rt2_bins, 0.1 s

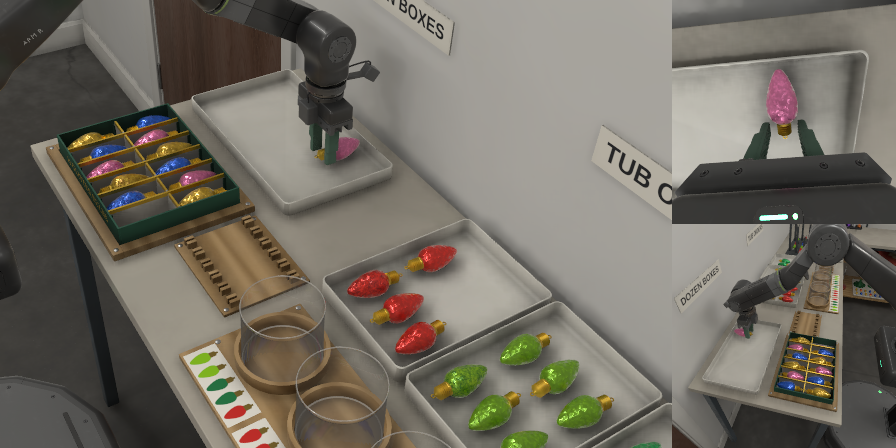R 740 -22 792, 0 0 -100, 0 -100 0, 38. Base. Camera 54 -1092 1722, 42 63 -66, 85 -53 4

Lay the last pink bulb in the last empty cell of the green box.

0 128 128 128 128 128 128 215 128 128 128
